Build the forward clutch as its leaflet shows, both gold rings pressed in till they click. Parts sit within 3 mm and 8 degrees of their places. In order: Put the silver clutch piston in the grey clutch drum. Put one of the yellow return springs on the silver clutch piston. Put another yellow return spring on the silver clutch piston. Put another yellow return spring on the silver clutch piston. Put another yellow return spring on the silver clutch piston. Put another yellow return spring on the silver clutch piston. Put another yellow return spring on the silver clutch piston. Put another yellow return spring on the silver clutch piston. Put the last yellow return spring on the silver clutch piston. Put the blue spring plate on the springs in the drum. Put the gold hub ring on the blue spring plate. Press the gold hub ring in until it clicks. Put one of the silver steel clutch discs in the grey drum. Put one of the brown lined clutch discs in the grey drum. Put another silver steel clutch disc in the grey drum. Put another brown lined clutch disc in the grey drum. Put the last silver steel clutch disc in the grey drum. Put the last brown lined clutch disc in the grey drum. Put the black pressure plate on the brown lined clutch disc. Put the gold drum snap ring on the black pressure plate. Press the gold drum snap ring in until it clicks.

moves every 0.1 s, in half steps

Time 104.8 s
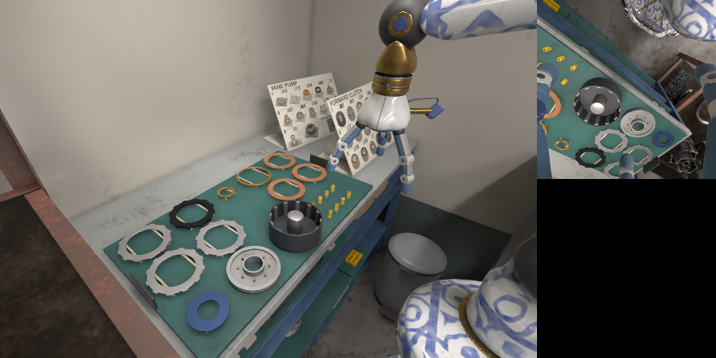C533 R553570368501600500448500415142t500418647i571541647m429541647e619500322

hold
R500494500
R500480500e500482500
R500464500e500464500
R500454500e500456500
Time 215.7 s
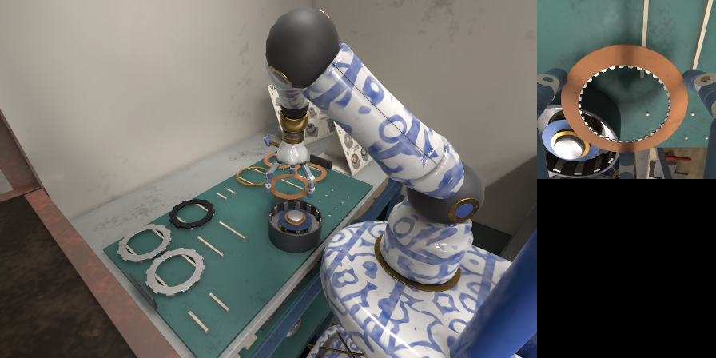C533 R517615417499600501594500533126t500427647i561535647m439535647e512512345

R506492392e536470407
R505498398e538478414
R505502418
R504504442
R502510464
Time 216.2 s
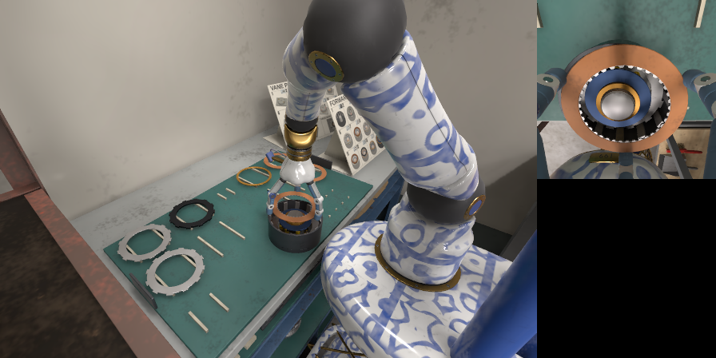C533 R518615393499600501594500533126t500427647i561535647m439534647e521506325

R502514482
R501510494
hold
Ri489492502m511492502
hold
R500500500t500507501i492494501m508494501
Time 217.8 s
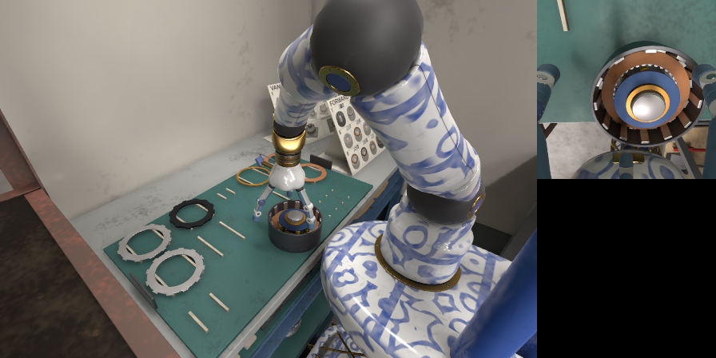C533 R510614386500600501595500530142t500419647i569540647m430540647e522508319

R419506463498508500500e482534464
R412510460498510502500e480540464
R408514458500510502500
R408516458500510502500
R408516458500510502500
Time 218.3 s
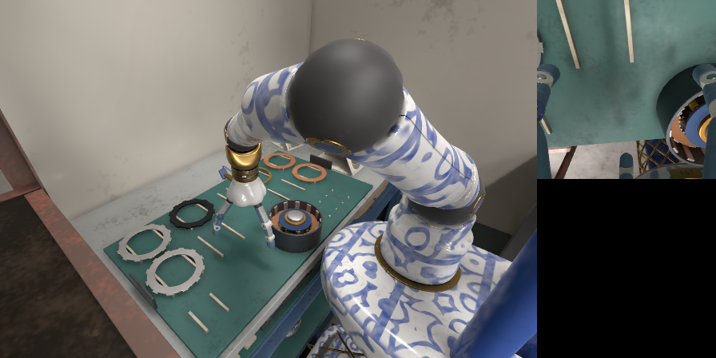C533 R485618376501600501598499521142t500419647i570540647m430540647e517518309

R406518458498510502500
R408518458498510502500
R408516460500510502500e475546489
R408516460500510502500e473548491
R408518460498508502500e474544499
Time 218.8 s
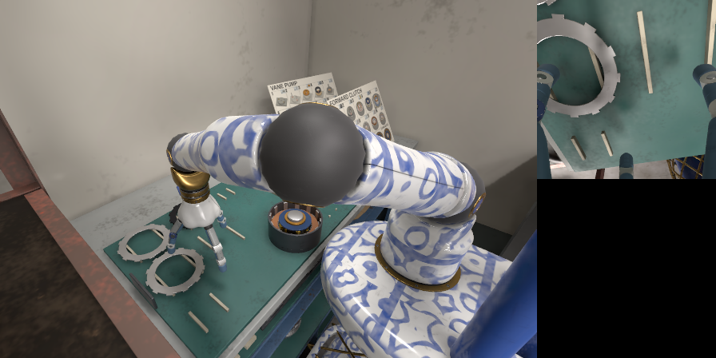C533 R460622364501600501599499512142t500419647i570540647m430540647e510530306

R415516465498508502500e475540505
R429512468500508502500
R450508479500506502500
R469506489
R484502496
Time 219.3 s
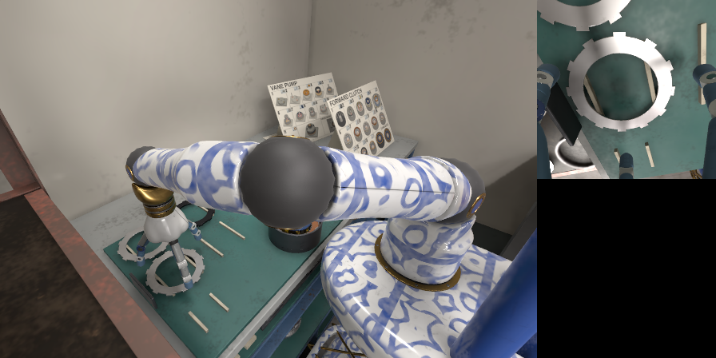C533 R445625358501600500600499507142t500419647i570540647m430540647e505539308

hold
hold
hold
hold
R498508500
R494518501
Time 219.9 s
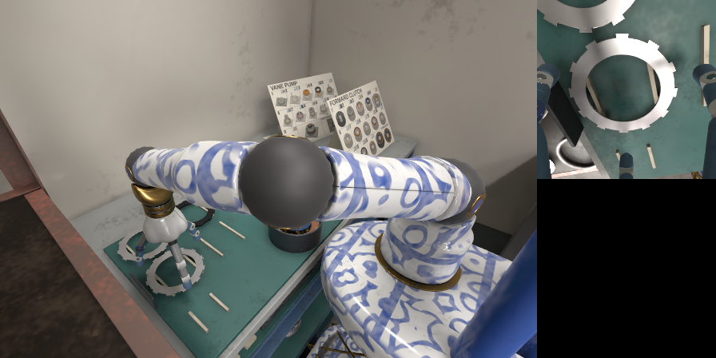C533 R445626358500600500600500507142t500419647i570540647m430540647e504539308

R494528501
R496534502500500502500
R498532502
R500522502
R500510500
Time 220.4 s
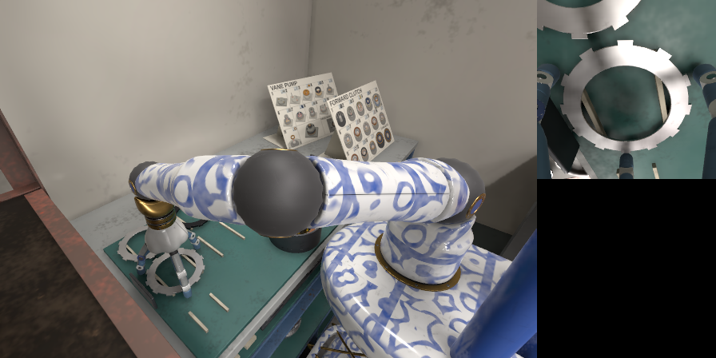C533 R443634358500600500600500507142t500419647i570540647m430540647e502543309

hold
R500500500
hold
Rt500503500i498499500m502499500
Rt500505500i496498500m504498500
Rm504498500
Rt500504500i497498500m504498500
Rt500498500i497498500m499500500
Rt500499500i499499500m501499500
Rt500504501i495497502m507496502
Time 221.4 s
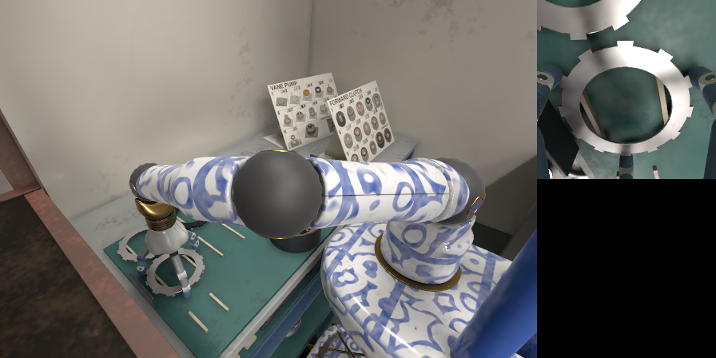C533 R443634358500600500600500507137t500423647i565538647m434538647e502543309

Rt500509502i490494503m512493503
R500498500t500510502i487493503m514492503
R500488500
R502476500e504494496
R512464505
R521460508
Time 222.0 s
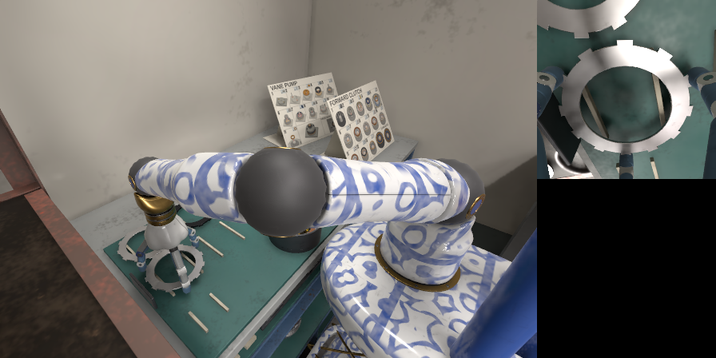C533 R444630359499600500600500507134t500424647i564537647m435537647e503541308

R535466514
R550478521
R567482531
R582480537e523464492
R592478540
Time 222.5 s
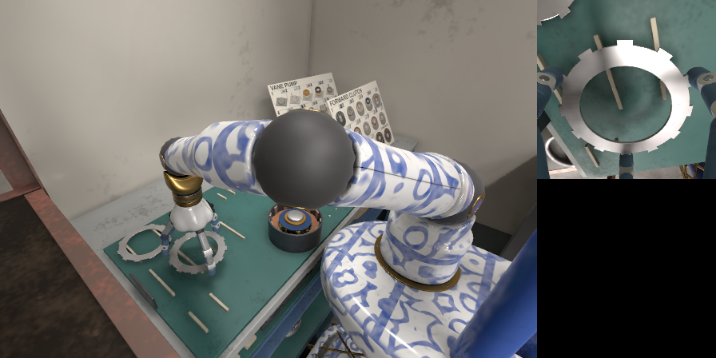C533 R460623366499600500600501507134t500424647i564537647m435537647e509531307

R594480540
R594480542502498498500
R594478542e521464508
R596478543e519466512
R596480543e518466518
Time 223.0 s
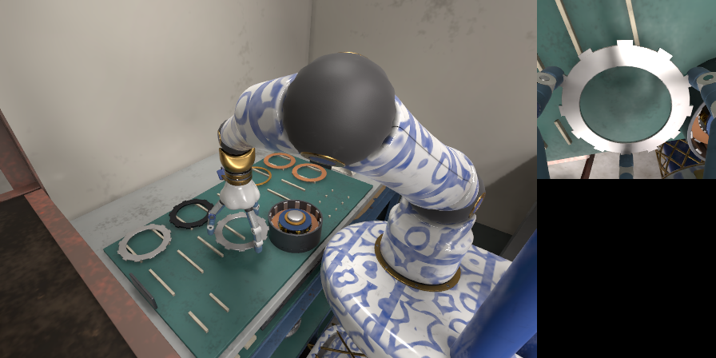C533 R486618376499600500600501508134t500424647i564537647m435537647e516520309

R596480543e518466522
R594482542
R590486542
R584492539
R567498531
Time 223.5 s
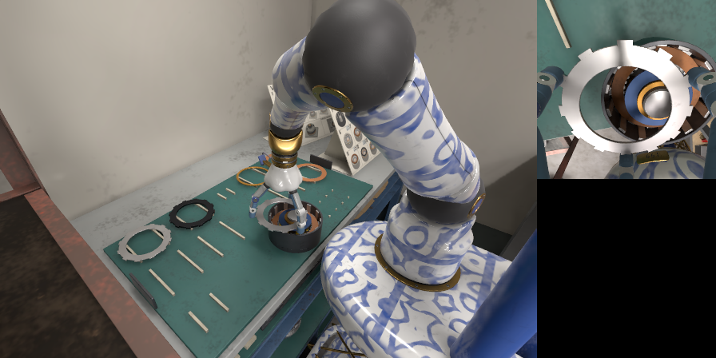C533 R511614387499600500600501508134t500424647i564537647m435537647e520510317

R548502523
R529508515
R515514508
hold
hold
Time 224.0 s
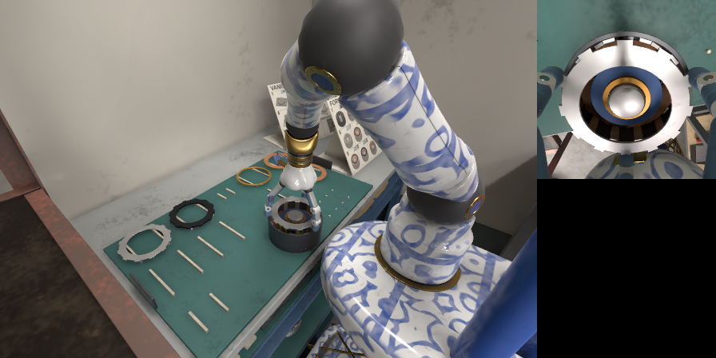C533 R518617390499600500600501508134t500424647i564537647m435537647e519509322

hold
R500506502t500505501i494497502m506497502
R502510502t500499500i500500501m500500501
R502506500500498498500i501500500m499500500
R500498500t500498500i501500500m499500500
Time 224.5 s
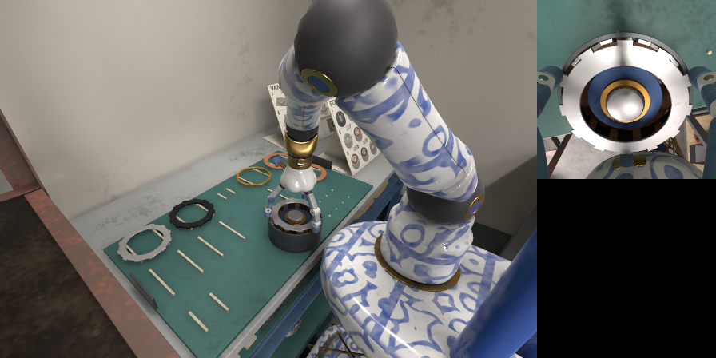C533 R519618390500600500600500508137t500423647i565538648m434538647e518509323

R500488502500500500500t500499500
R501480508i501501500m499501500
R506482521500498500500e497498510
R510488535500496500500t500501500i501501499e489500527
R514496554500492500500
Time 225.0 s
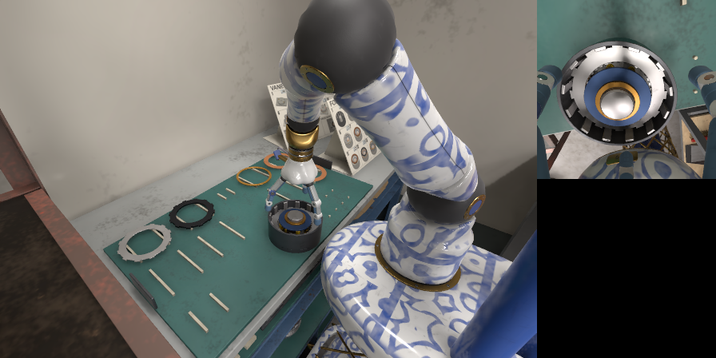C533 R520614395500600500599500510139t500422647i566538647m433538647e518508326

R520500573500490500500
R525506589500490500500
R526510597502488500500
R527512600502488500500e482522597
R527514600502488500500e485528597
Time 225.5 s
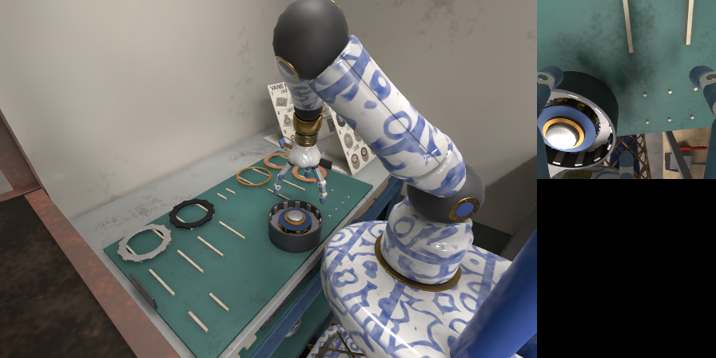C533 R526616418500600500598500521139t500423647i567538647m433539647e513511350

R525516599502486500500e494528596
R527516600502486500500e500530595
R527516600502488500500e504534591
R526516597502488500500e509538587
R526516597502488502500e515540586
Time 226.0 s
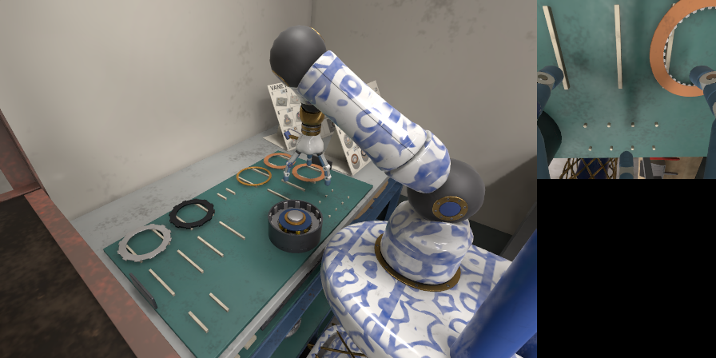C533 R534621446501600500595500532139t500423647i567538646m433539647e513521376

R526516597502488502500
R525514589502488500500
R520512579502490500500
R512508556502492500500
R507504533
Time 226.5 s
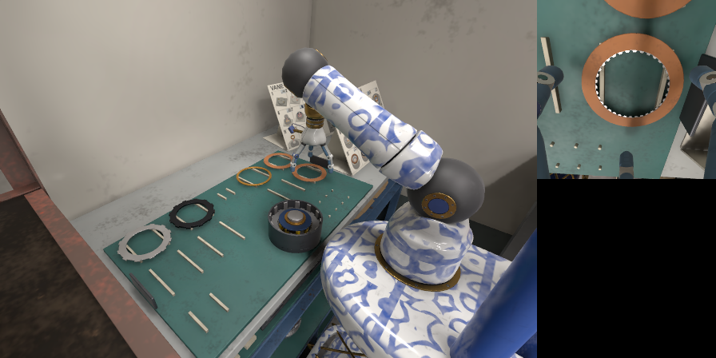C533 R540625468500600499591500542139t500423647i567539646m433539647e519531396

R502500514
hold
hold
R500500498
hold
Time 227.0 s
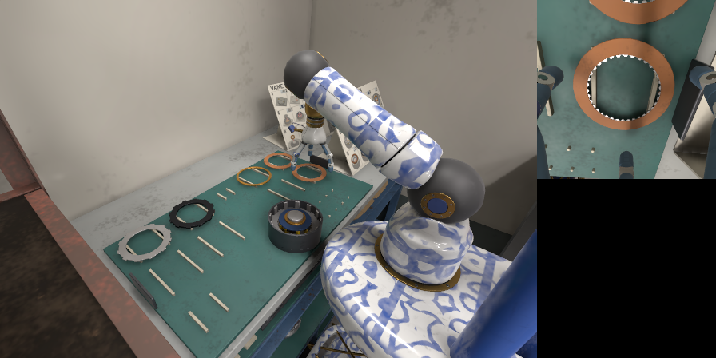C533 R540625469500600500591500542139t500423647i567539646m433539647e520531397

R498504500
R496512500
R494524499
R494534499
R496534500
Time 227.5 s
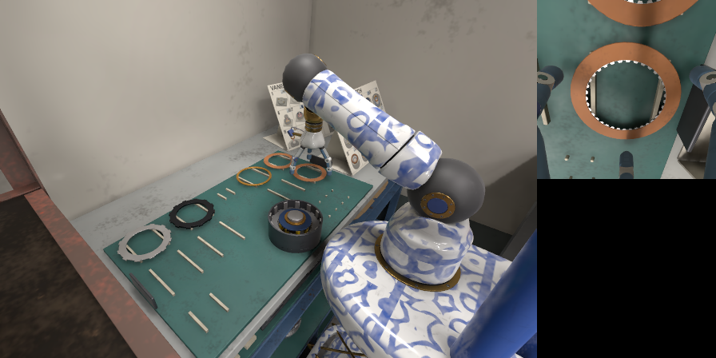C533 R539630469500600500591500542139t500423647i567539646m433539647e519534398

R500526500
R500516500
R500508500
Re496504498
hold
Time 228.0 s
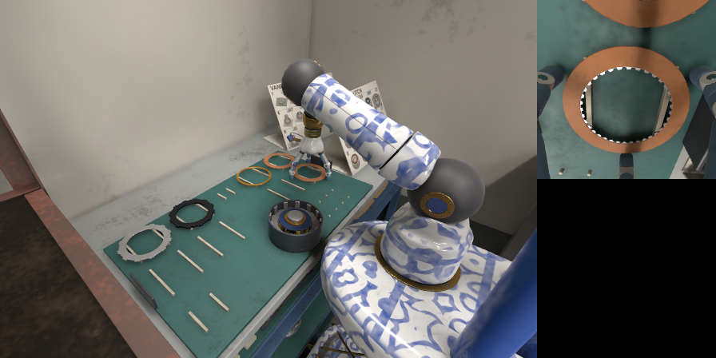C533 R539634470500600500591500542139t500423647i567539646m433539647e519536399

hold
R500498500500500502500t500505500i495497500m504498500
hold
Rt500504500i496498500
Rt500502500i496498500m503498500
Rt500502500i496498500m503498500
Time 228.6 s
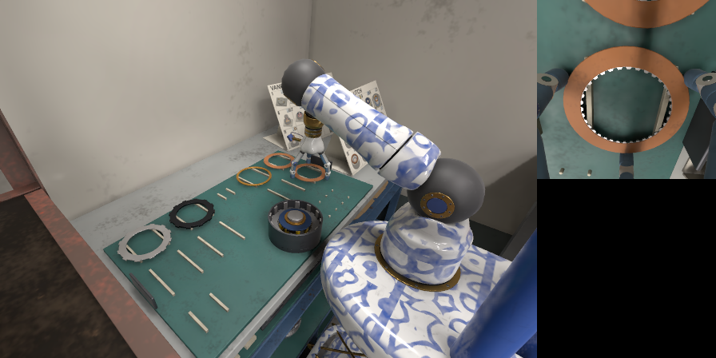C533 R539634469500600500591500542127t500428647i561535647m438536647e519536399

Rt500502500i496498500m503498500
Rt500500501i498499500m501500500
Rt500504501i493496502m506497502
Rt500508501i488493502m511494502
Rt500509501i488493502m513493502
R500494500
R500484498i488493502
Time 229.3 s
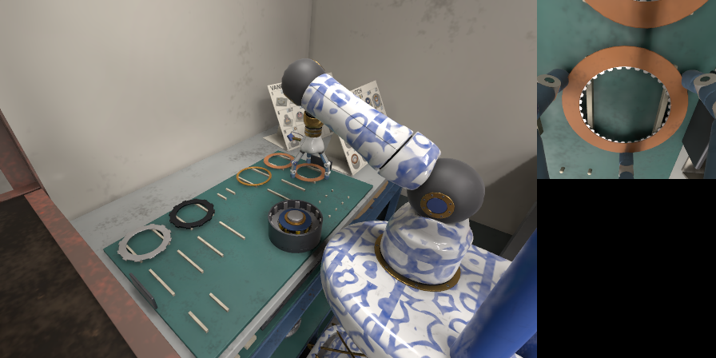C533 R539633469500600500591500542123t500429647i559534647m439535647e519536399

R499470494m511494502
R498462486
R493464471
R489474455
R485482436e478468445
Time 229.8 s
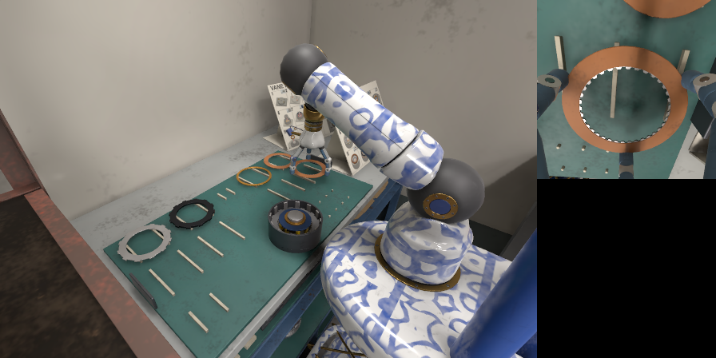C533 R537625461499600500591500542123t500429647i559534647m439535647e518528392

R479482419e475464431
R474480407e481456419
R475480401e487454414
R475480399e494456411
R475480399e498458407
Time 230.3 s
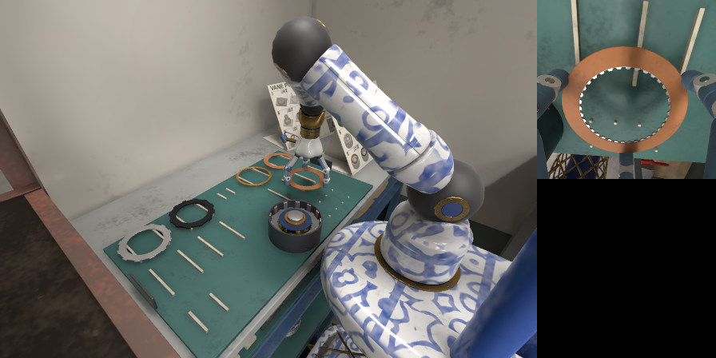C533 R530620435499600501591500542123t500429647i559534647m439535647e513516370

R475480401
R475478401
R475480399
R475482397
R475486401e523480402
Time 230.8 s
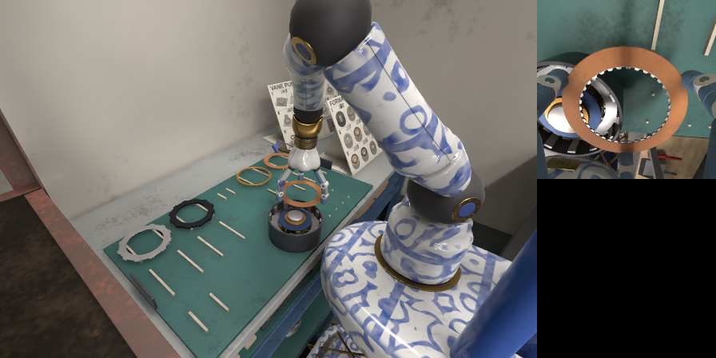C533 R523615408499600501591500542123t500429647i559534647m439535647e518505344

R474492407
R479498419
R485500438i489493501m511493502
R490506461
R494512479
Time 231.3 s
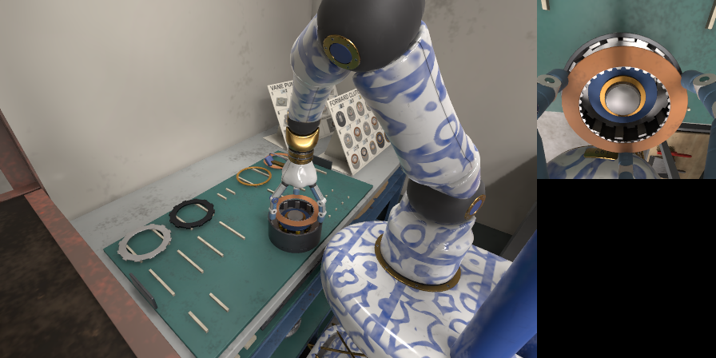C533 R519615391499600500591500542123t500429647i559533647m439534647e524503326

R499514492
hold
R500500500
hold
hold
R498504502t500504501i495497501m506497501
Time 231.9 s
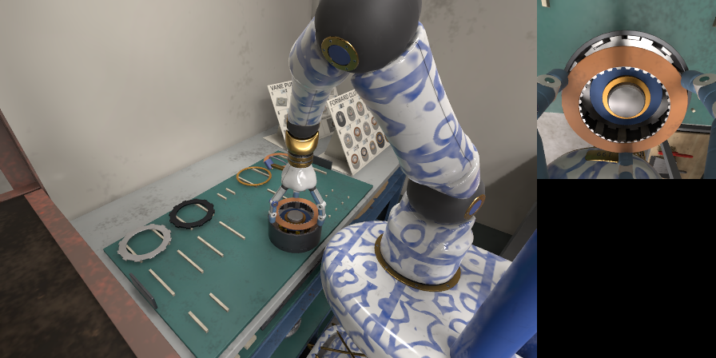C533 R519617390499600500591501542123t500429647i559533647m439534647e524504326

R498508504t500501500i500500501m500500501
R498506504t500499500i501500500m499500500
Rt500498500i501501500m499501500
R496488500t500497500i501501500m499501500
R492478499t500497500i504502500m497502500
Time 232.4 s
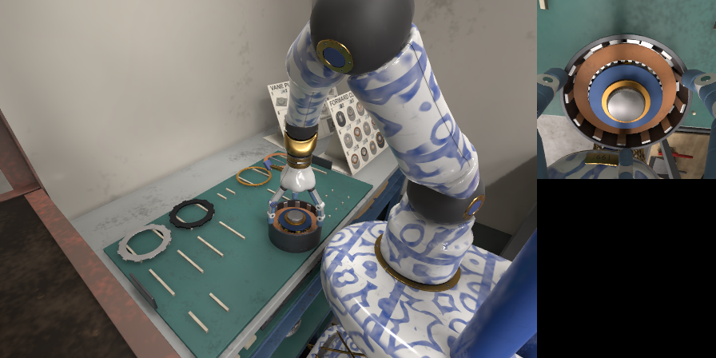C533 R518617391499600500591501542128t500426647i561535647m437535647e523504326

R478482498t500493500i509505500m492505500
R458490495m494504500
R434496493500502498500
R414500491i501501500
R401504489500502500500
